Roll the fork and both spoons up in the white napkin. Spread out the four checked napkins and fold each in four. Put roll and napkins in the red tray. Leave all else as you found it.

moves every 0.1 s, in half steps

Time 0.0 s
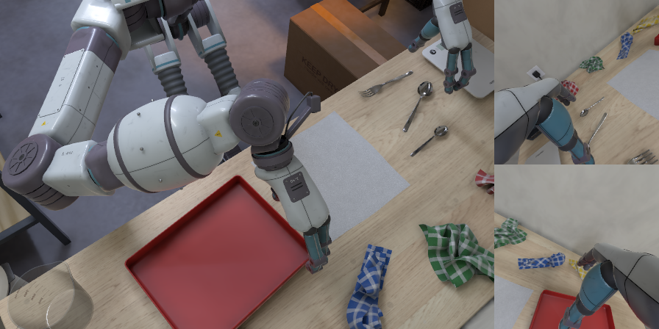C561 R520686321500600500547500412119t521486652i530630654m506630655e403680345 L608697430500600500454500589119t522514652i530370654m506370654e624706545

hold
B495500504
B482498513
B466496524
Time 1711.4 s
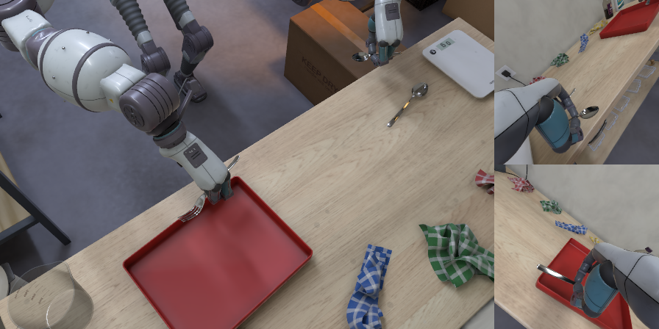C561 R477713352500600501570501429000t524546634i528566635m509555583e367669438 L582719457499600500478500598000t525453633i527432635m509445579e544738560

R532524443 L532522457498488498500e485494470
R525544452 L530534459498490496500e490498481
R518570463 L525550464500492496500e489506491
R513580471 L521554472
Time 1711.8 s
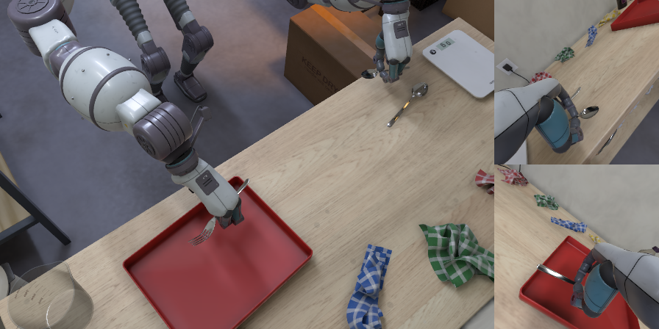C561 R482723341500600500570500428000t524547634i528566635m509555583e381673438 L589727447499600501470499595000t525453633i527432635m509445579e542736555

R508558483 L512538483498498498500
hold
hold
hold
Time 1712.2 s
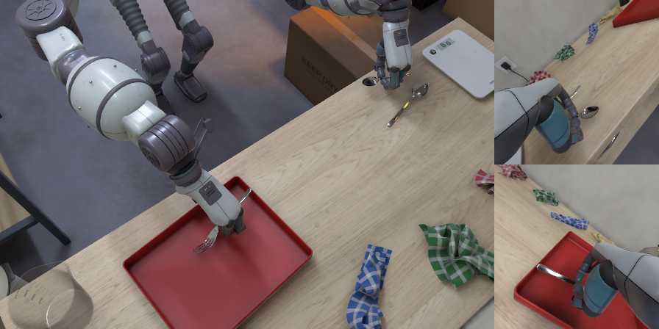C561 R483728340500600499570499428000t524547634i528566635m509555583e384677438 L590730446500600500469500595000t525453633i527432635m509445579e541738555

hold
R500504498
Ri500497499 L502504498
hold
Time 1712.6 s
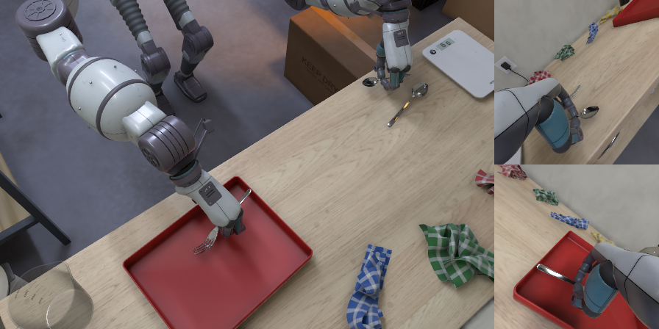C561 R483729339500600499570499428000t524546634i528566635m509555583e384677438 L590731446500600500469500595000t525453633i527432635m509445579e541738555

hold
hold
hold
R499500494 L500508500
R497502490 L500514500
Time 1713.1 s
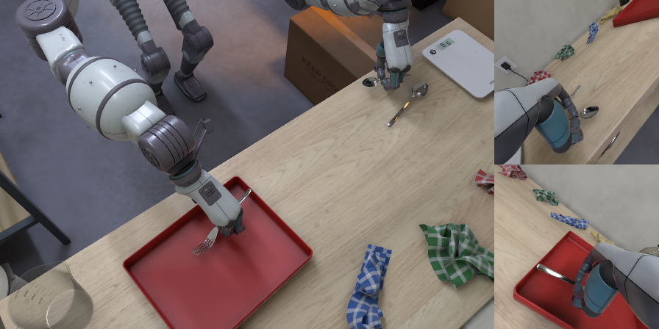C561 R483728339500600499570499428000t524546634i528566635m509555583e384677438 L590731446500600499469501595000t525453633i527432635m509445579e541738555

R495504485 L500518500
R496506482 L500518500
R496508480 L500518500
R496510482 L502516500t500497499i501504498
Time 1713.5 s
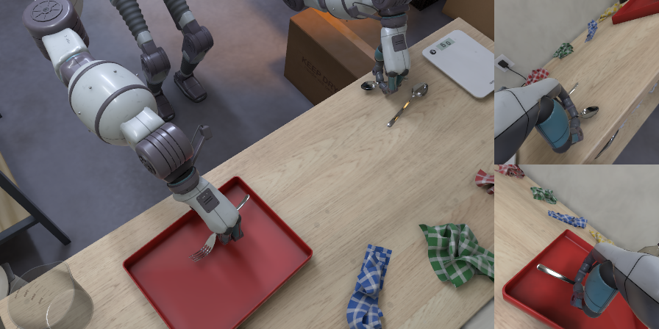C561 R482730336500600499570499428000t524546634i528566635m509555583e388678438 L590735446500600500469500595000t525453633i527432635m509445579e540740556

R497510486 L502512500
R497510490 L500508500
R497514492
R497518494
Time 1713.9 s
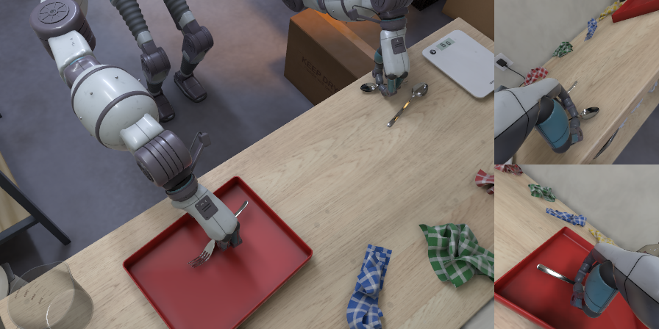C561 R481732333500600499570499428000t524546634i528566635m509555583e391680439 L590737446500600500469500595000t525453633i528432635m509445579e540741557

R498518496 L500500500
R498514496
R500510498
hold
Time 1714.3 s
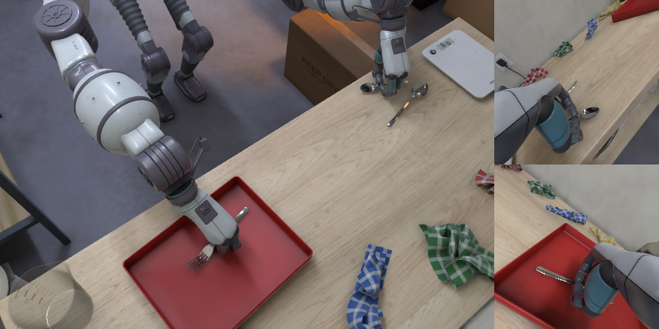C561 R481735332500600499570499428000t524546634i528566635m509555583e391682439 L590737446500600500469501595000t525453633i528432635m509445579e540741557

hold
Rt502504497
Rt502505497m500500499
Ri501496498m500500497
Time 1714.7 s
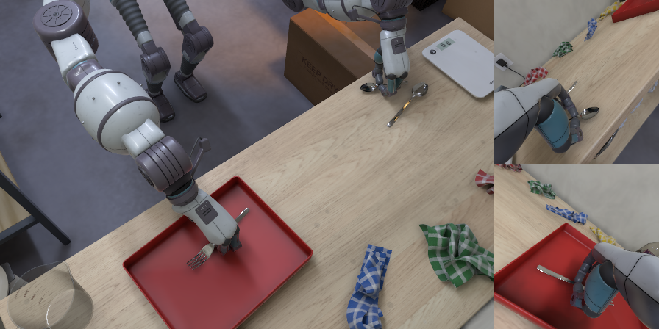C561 R481735332500600499570499428000t524547633i528566636m509555583e391682439 L590737446500600500469500595000t525453633i528432635m509445579e540741557

L500498502
hold
hold
Rm500501499
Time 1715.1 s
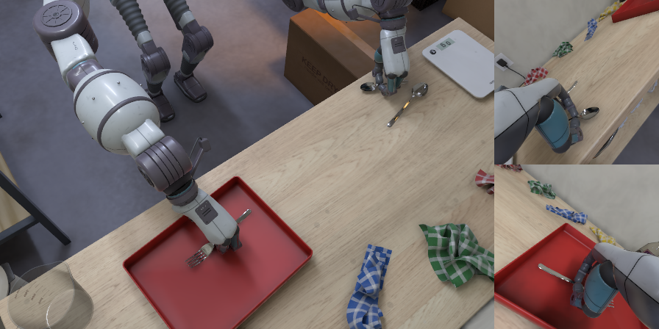C561 R481735332500600499570499428000t525547633i528566636m509555580e391682439 L590737446500600500469501595000t525453633i528432635m509445579e540741557

hold
hold
Rt500503499i500498499 Lt500498499i500502499
Rt500499500i500499500m500499500 Lt501500500i500501500
Ri500501500 Lt500501500i500499500
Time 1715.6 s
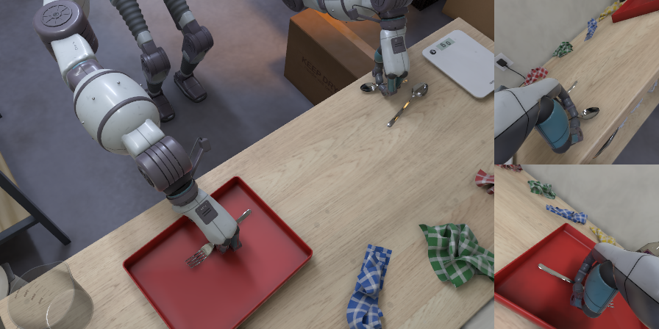C561 R481735332500600499570499428000t525546633i528566636m509556579e391682439 L590737446500600500469500595000t525454633i528432635m509445579e540741557

Lt500501500
Rt500499500i500502500 Lt500501500i500499500
Rt500498500i500502500 Lt500501500i500499500
Rt500495500i499507500m500499504 Lt500505500i499494500m500500501
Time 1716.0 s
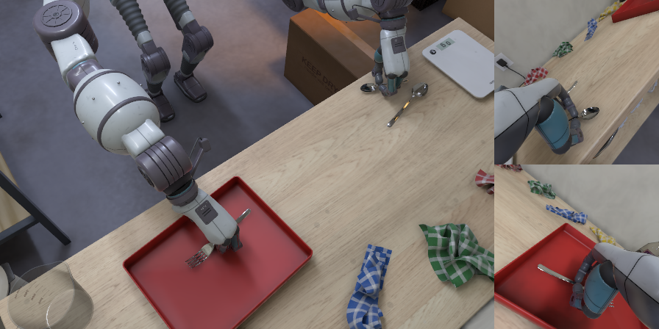C561 R481735332500600499570499428000t525544633i528568636m509555579e391682439 L590737446500600500469500595000t524456633i528430635m509445579e540741557

Rt500492500i499510500m500500507 Lt500506500i499492500m500501506
Rt500494500i499508500m500500507 Lm500500507
Rt499497500m500500508 Lt500502500m500500507
Rt499500500m500500506 Lm500500507
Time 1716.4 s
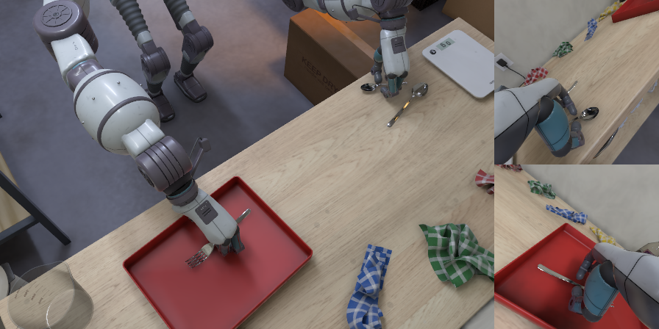C561 R481735332500600499570499428008t524538633i527578636m509554589e391682439 L590737446500600500469500595007t524461633i527423635m509445587e540741557

Rt500501500m500500505 Lm500501506
hold
Lm500500502
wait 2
R500484500 L498484500
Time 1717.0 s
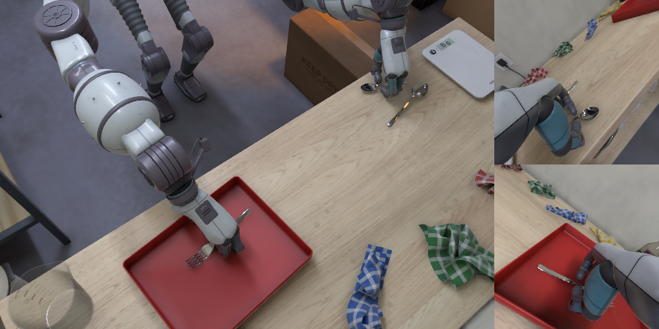C561 R481735332500600499570499428007t524539633i527578636m509555593e391682439 L590737446500600500469500595007t524461634i527423635m509446592e540741557

R500466500 L498470500
R498452502 L498456500
R498448504e496470500 L498456500
R495452508e488470497 L496456504
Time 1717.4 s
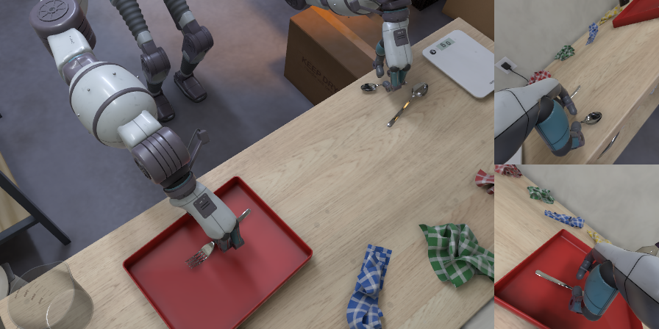C561 R481727333500600499570499428007t524539633i527578636m509555593e391677439 L590729446500600499469501595007t524461634i527423635m509446593e541737555

R493456511e480474496 L491464509500502502500
R490462521502498500500 L484466521500506502500
R487458529 L477464530500510500500
R484462537502498500500 L472470538502512500500
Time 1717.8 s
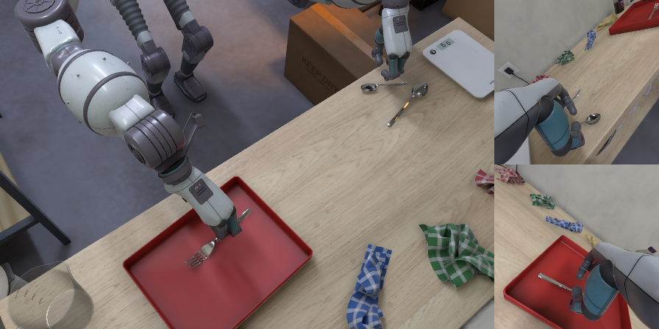C561 R479718337500600500570500429007t524539633i527578636m509555593e384673438 L587721450500600499473501596007t524461634i527423635m509446593e542736556

R484464539 L472474540502512500500
R487474535502496500500 L475480536502510502500
R489482527 L479488528502508502500
R495490516 L489494515
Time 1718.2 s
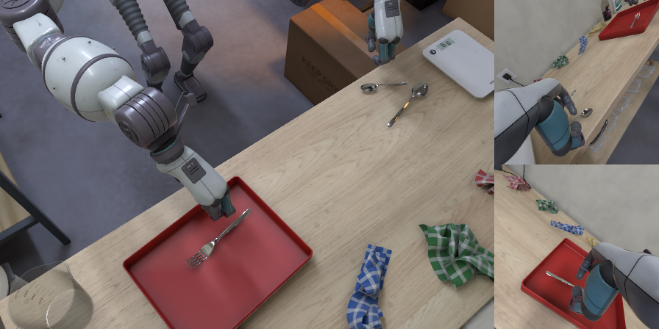C561 R476712344500600500572500430007t524539633i527578636m509555593e374670438 L581717457500600500480500598007t524461634i527423635m509446593e543737559

hold
hold
hold
hold
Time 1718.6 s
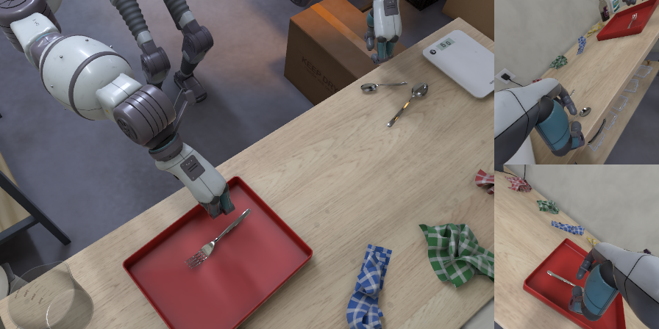C561 R476712345500600500572500430007t524539633i527578636m509555593e373670438 L581717458500600500481500598007t524461634i527423635m509446593e544738559

R486500521e464494503 L491498509500504500500
R470500543500498500500e429494503 L484498521500508500500
R454498562500496500500e411498504 L475500530500512500500
R449496574e403502509 L471498535500516500500
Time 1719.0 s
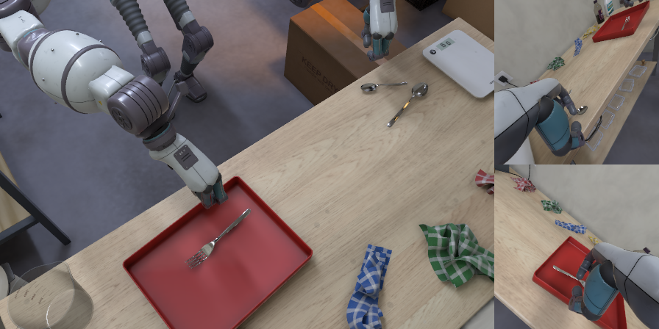C561 R472712351500600500572500431007t524539633i527578636m509555593e362669438 L579717461500600500484500599007t524461634i527423635m509446593e544740561

R444498583502496498500e396498514 L466502539500518500500
R441500591502494500500 L464502543500518502500
R441498595502494500500 L459504546502520502500
R441500595502494500500 L457504548502522502500e492526517
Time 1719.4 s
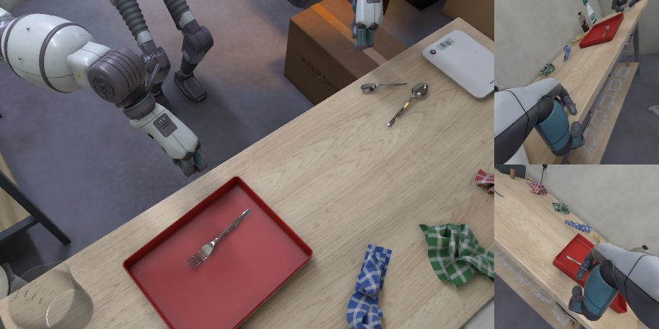C561 R459712371500600499575499434007t524539633i527578636m509555593e340670442 L571717471500600499499501600007t524461634i527423635m509446593e543745566

R443500589502494500500 L457504546502522502500
R448500583504494500500e425500527 L456504544502522502500e507516531
R457504576504494500500e437500526 L458506544502522500500e520508548
R463510569502494500500e445504525 L458508542500522502500e525506557
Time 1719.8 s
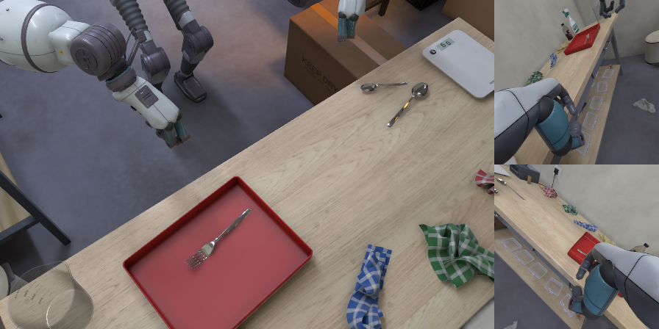C561 R450712387500600499577499436007t524539633i527578636m509555593e323671448 L563718479500600500513500599007t524461634i527423635m509446593e544749573

R470526565502494500500 L450514537496524504500e526508569
R472546564504494500500 L444524537493526505500e523514576
R476564564504492500500 L439530534489526507500e502530566
R478576560502492500500 L437536532487526509500
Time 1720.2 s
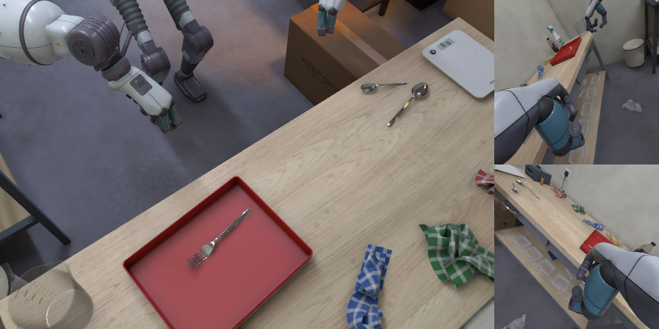C561 R443721403500600500580500440007t524539633i527578636m509555593e313674453 L550722488499600495532506595007t524461634i527423635m509446593e548752587

R483584555502494500500 L439540528487526509500
R485588549502494500500 L443542525489522507500
R490586541 L452540520489518507500
R493582533500498500500 L460538516491514507500
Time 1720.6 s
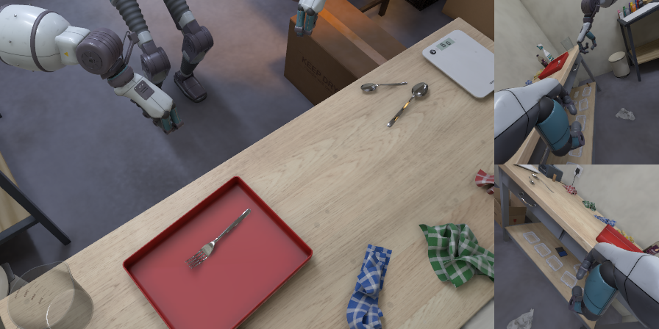C561 R440738413500600500583500444007t524539633i527578636m509555593e307679456 L538730493493599486546516587007t524461634i527423635m509446593e541762595

R495584528e496516504 L468538515491510507500
R498588526e498518502 L471542513493508505500
R498594524e500518500 L473544511493508505500
R498602524 L473544510493508505500
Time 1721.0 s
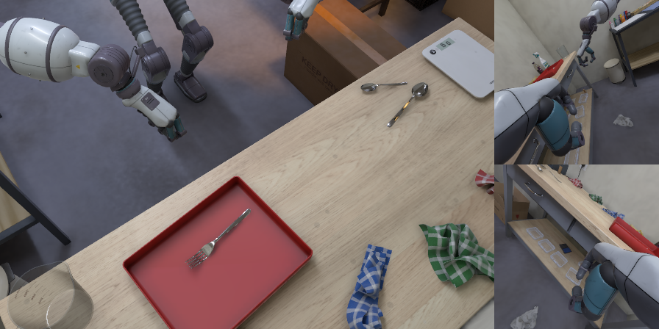C561 R439757419500600500583500444007t524539633i527578636m509555593e307683457 L532738496488597481551522583007t524461634i527423635m509446593e534770601

R498606522 L473546510491508505500
R498608522 L475548512491506505500
R498610520 L477548510493506505500e457536528
R500612520 L477548510493506505500
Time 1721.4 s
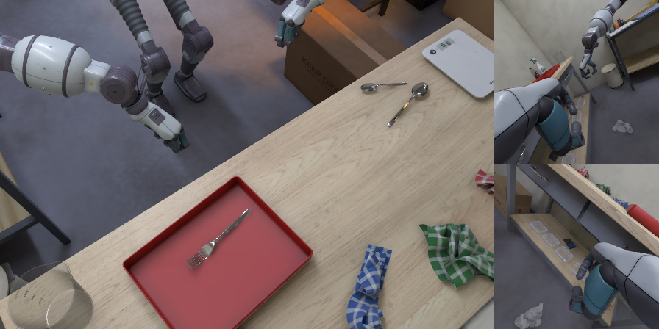C561 R439780423500600500583500444007t524539633i527578636m509555593e309691456 L526748498484596476554529579007t524461634i527423635m509446593e526777608

R498614518e521536492 L477550508493506505500
R498612518e523538492 L479550508493506505500
R500608516e525546494 L481548506493504505500
R500608516e524550496 L483546506494504503500
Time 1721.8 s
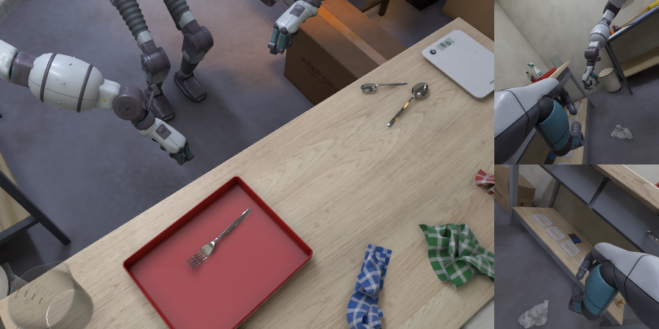C561 R439803427500600500583501444007t524539633i527578636m509555593e314699454 L521758499479594472556535575007t524461634i527423635m509446593e518783614

R501602514e524550498 L483544506496504504500
R501598512e522550500 L483542506496504504500
R501592510e522550502 L485540505496504504500
R501584510e520548504 L490536503496502504500
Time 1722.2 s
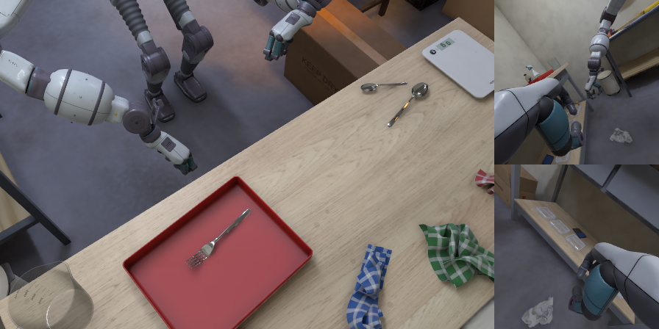C561 R439824430500600501583500444007t524539633i527578636m509555593e320710454 L518767500476592469557539572007t524461634i527423635m509446593e511787619

R499574508e518544506 L492530503496502504500
R499566506e518540506 L491528505
R500554504e514532505 L496522502498502502500
R502542504 L498518500
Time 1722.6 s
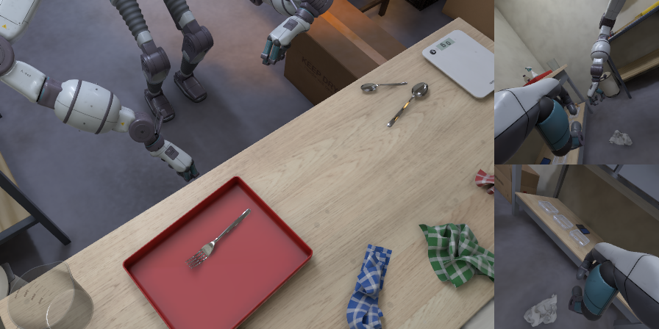C561 R439838431500600500583500444007t524539633i527578636m509555593e324718455 L516772501473591467557542571007t524461634i527423635m509446593e507789622

R500524500 L498512500
hold
hold
hold
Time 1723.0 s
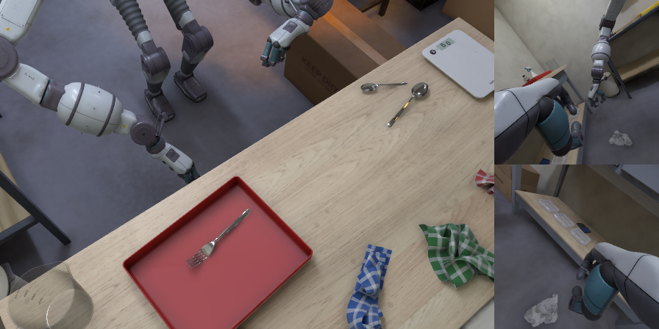C561 R439841431500600500583500444007t524539633i527578636m509555593e324720455 L516774501473591467557542570007t524461634i527423635m509446593e507789622

hold
R500506502e496512504 L500504500e507502507
R500514502e489532511 L500514500e519506516
R498526502502500500500e485548515 L500526502e524512520
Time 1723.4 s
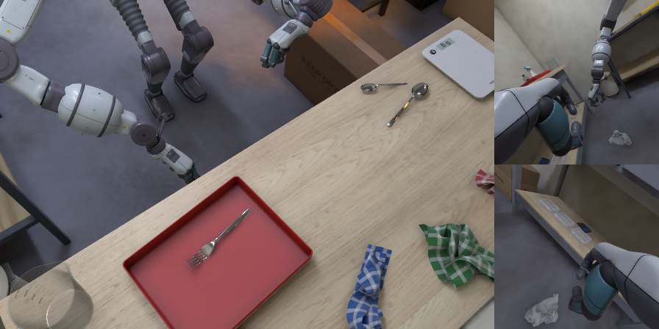C561 R439844431500600500583500444007t524539633i527578636m509555593e323723456 L516776501473591468557542570007t524461634i527423635m509446593e508789624

R498534500e485558515 L500534500e524520520
R500542500e487564515 L500542500500500502500e524528518
R500550502e487570515 L500550500e522534518
R500558500e489576515 L502556500e518536520
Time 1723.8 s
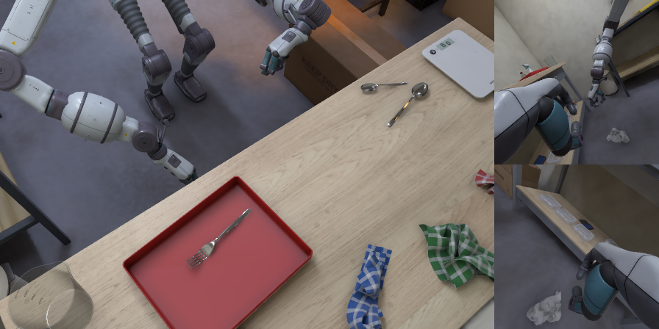C561 R439853432500600501583501444007t524539633i527578636m509555593e321736459 L516786501473591468557542571007t524461634i527423635m509446593e513795628

R498552500e491568511 L502550500500500500500e517536514
R500544500e491560507 L500544500e515538509
R500540500e491556505 L500542500e515538507
R500544502e491558505 L500544500e515540507
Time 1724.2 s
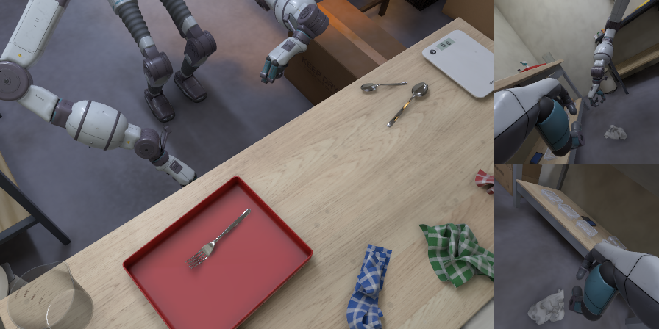C561 R439863432500600501583501444007t524539633i527578636m509555593e319750461 L516796501473591468557542571007t524461634i527423635m509446593e517803630

R500544498e491558505 L500544500e515540507
R498548500e493560505 L500546500e515540507
R500544500e494556503 L500542500e516540505
R500542500e494556503 L500542500e514542505
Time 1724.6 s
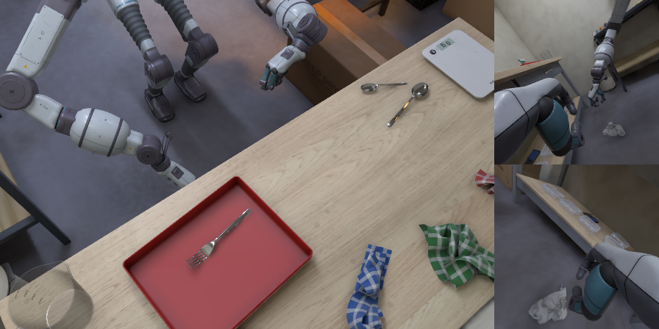C561 R439873432500600501583501444007t524539633i527578636m509555593e318762462 L516805501473591468557542571007t524461634i527423635m509446593e520811632

R502540500e494556503 L500542500e514542503
R500544500e494558503 L500544500e514542505
R500542500e494556503 L500542498e516542503
R500542500e494556501 L500542498e516542503
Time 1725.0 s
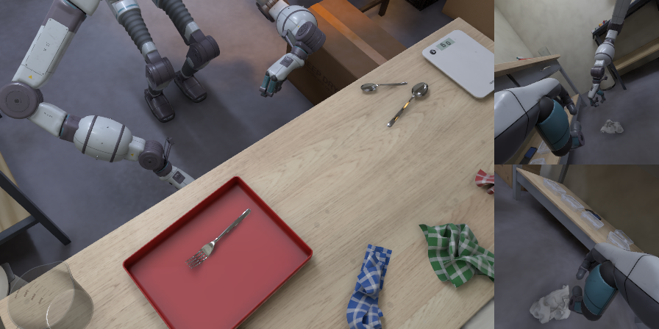C561 R439882432500600501583501444007t524539633i527578636m509555593e316773463 L516814501473591468557542571007t524461634i527423635m509446593e523820633

R502542498e496556502 L500542500e516542503
R500544500e496556504 L500542500e516540505
R500540498e496554504 L500540500e514538505
R500538498e496550504 L500538500e514536505
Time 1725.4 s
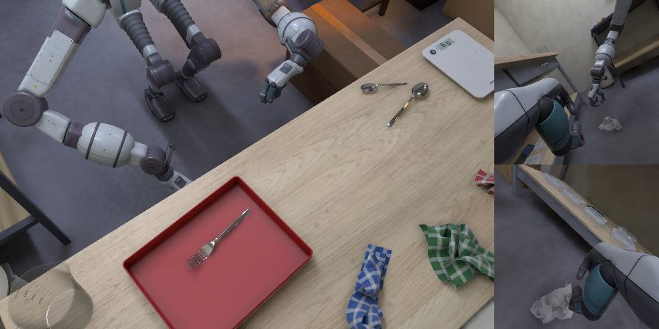C561 R439890431500600501583501444007t524539633i527578636m509555593e315785463 L516823501473591468557542571007t524461634i527423635m509446593e526829634

R500540500e495552506 L500540500e512536505
R500540498e495552506 L500540500e513534507
R500540498e495552508 L500540500e513532507
R502536498e497550508 L500538500e513530507
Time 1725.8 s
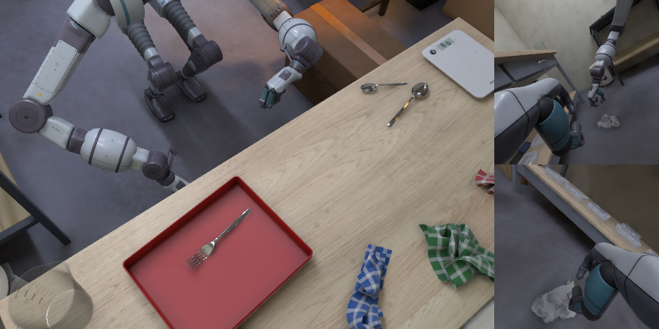C561 R439899431500600501583501444007t524539633i527578636m509555593e314796464 L516831501473591468557542571007t524461634i527423635m509446593e529836635

R502536500e497550510 L500538500498500500500e513526509
R502534500e497550512 L500534500e513524509
R500530500e495544514 L500528500e515520507
R500522500498502500500e497536516 L500520500e513508507
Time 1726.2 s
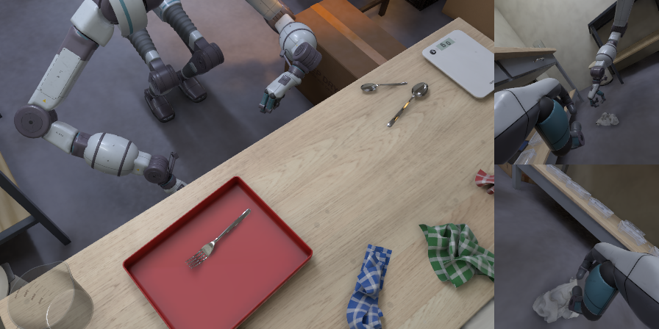C561 R439905431500600501583501444007t524539633i527578636m509555593e314806467 L516837501473590467557543570007t524461634i527423635m509446593e532841637

R498512500e497524516 L500512500e511498509
Re499514512 L500506502
R500502500
hold
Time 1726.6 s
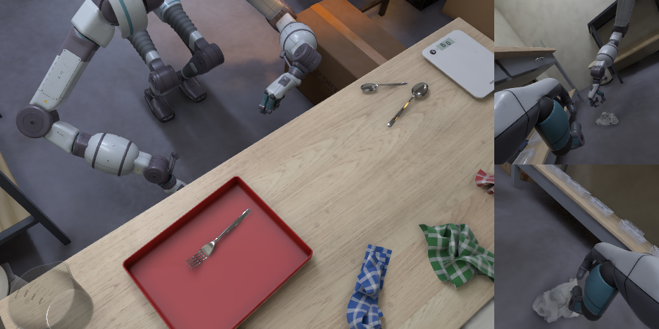C561 R439906431500600500583500444007t524539633i527578636m509555593e313809469 L516839501473590467557543570007t524461634i527423635m509446593e533841638

R500502500
hold
Rt500498502i499502503m500500502
Rt500489511i498514513m499502516
Rt501475519i500533519m498519543
Rt498457516i502544513m497556556
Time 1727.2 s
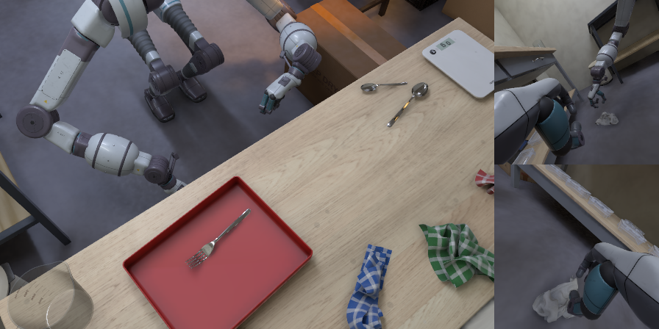C561 R439906431500600500582500443029t525527645i525595651m507557614e313809469 L516839501473590467557543570007t524461634i527423635m509446593e533841638

Rt500463508i505535503m498569541
Rt498475500m499553516
Rt498489498m500526501
hold
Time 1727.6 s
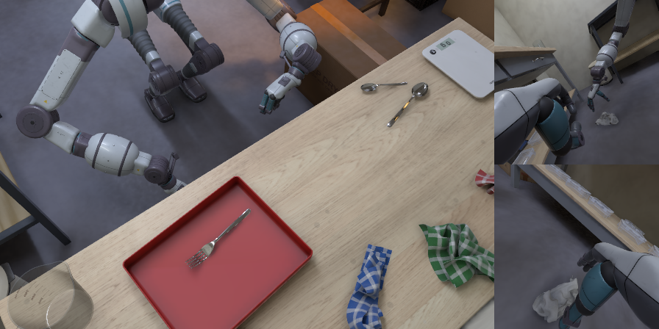C561 R439906431500600500583500443119t523488653i529629654m505627655e313809469 L516839501473590467557543570007t524461634i527423635m509446593e533841638

hold
Ri500499500m501500500
R504506496500502500500t500503501i500496501m500496500
R509510493500504500500t500507502i500494501m500493500
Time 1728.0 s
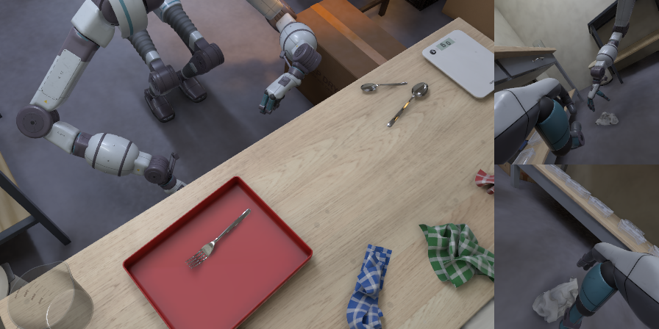C561 R439907431500600500582500443119t522487652i529625655m506629655e313810469 L516839501473590467557543570007t524461634i527423635m509446593e533841638

R511514491500506500500t500510501i501494499m500490500
R511516489500508500500t500511501i501495499m500490500
R513520485500508500500t500510500m500489500
R518524484500508500500t499510500i500495499m500489500
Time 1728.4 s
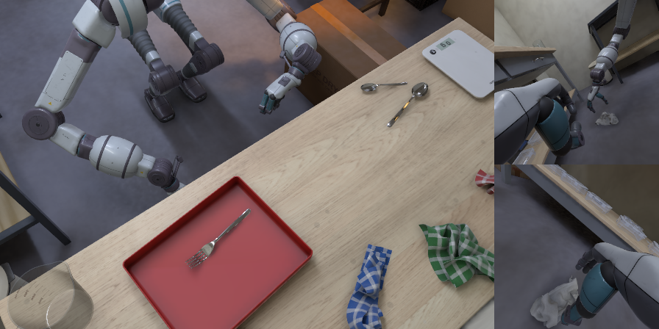C561 R442910428500600501579500439096t522500654i530616655m506616655e317814470 L516839501473590467557543570007t524461634i527423635m509446593e533841638

R518526484500510500500t499510500i500493500m500489500
R518526484498510500500t500510500i500491500m500489500
R518528482498510500500t500509500i500490500m500489500
R520530482500508500500t500508500i500490500m500489500
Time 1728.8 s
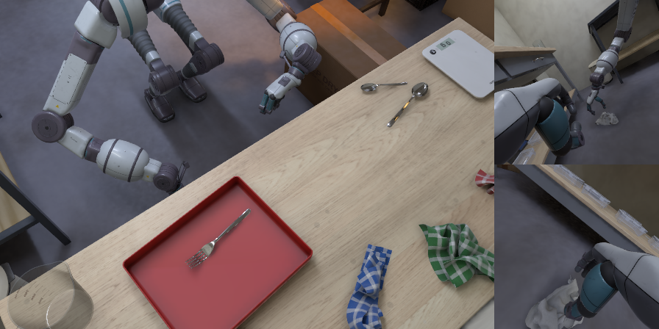C561 R445915425500600500575500434074t521511654i530607655m506603655e322821472 L516839501473590467557543570007t524461634i527423635m509446593e533841638

R520530480500508500500t500508500i500490500m500490500
R520528480498508500500t500509500i500490500m500495500
R520528480498506500500t500509500i500494500m500495500
R518528480498506500500t500502500i500495500
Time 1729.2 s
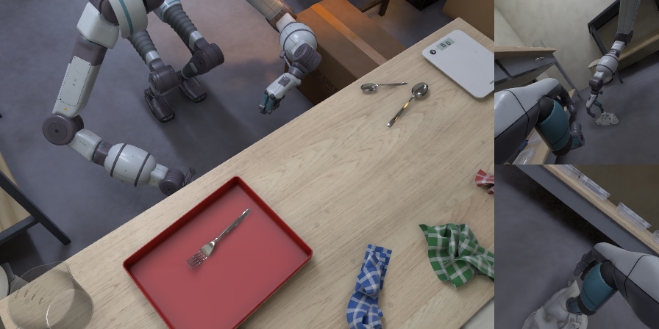C561 R449921421500600501571500430052t521521654i530594655m506593655e329827473 L516839501473591467557543570007t524461634i527423635m509446593e533841638

R516528481t500503500i500496500
R514528483t500502499i500497499
R514528481t501509498i500494499m500497499
R514528481t500501500i500499500m500499500e529512495
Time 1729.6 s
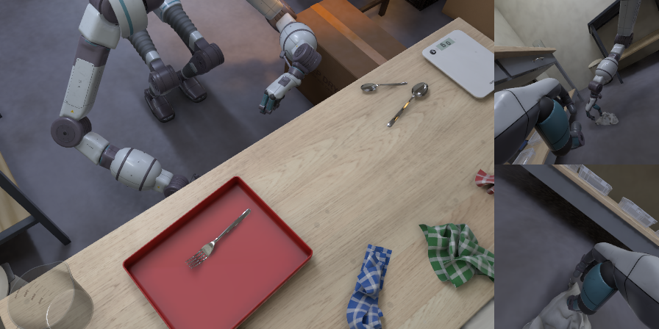C561 R453928417500600500570500429042t521527653i530589654m506589654e335831473 L516839501473591467557543570007t524461634i527423635m509446593e533841638

R516530479500502500500t500504500i500497500m500499500e531510493
R514530479t500498500i500502500m500501500
R514530481t500499500m500501500
R514526483
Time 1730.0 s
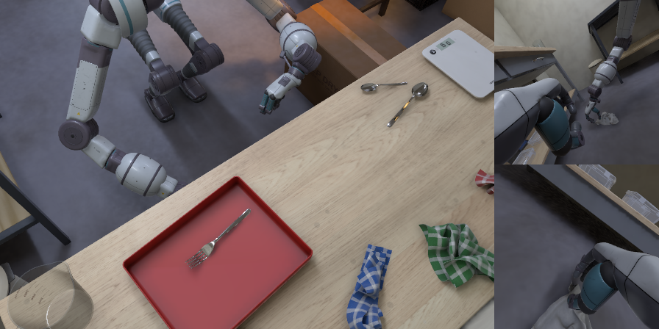C561 R456935412500600501569500428041t521528653i530589654m506589654e341833472 L516839501473591467557543570007t524461634i527423635m509446593e533841638

R509522485
R507516489
R505508494
R502502498
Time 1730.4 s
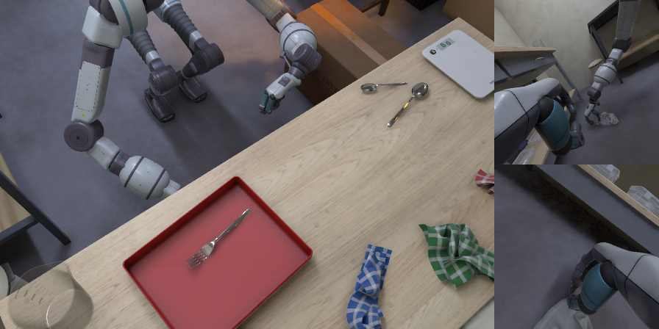C561 R458938410500600501569500428042t521527653i530589654m506589654e345834472 L516839501473590467557543570007t524461634i527423635m509446593e533841638

hold
hold
R500502500500506500500t500501500i500499500m500499500
R500502500500512500500t500504500i500496500m500496500
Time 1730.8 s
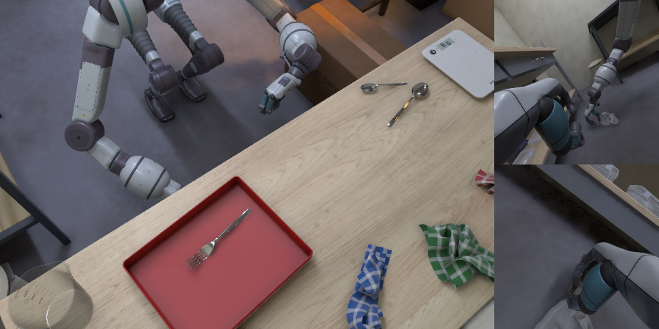C561 R458938410500600501567500426041t521528653i530589654m506589654e345835472 L516839501473590467557543570007t524461634i527423635m509446593e533841638

R502502502500518500500t500507499m500498499
R502500502500522500500t500500501i500500501m500499500
R502502502500522500500t500499500i500501500
R502502500498522500500t501508499i500494499m500497500
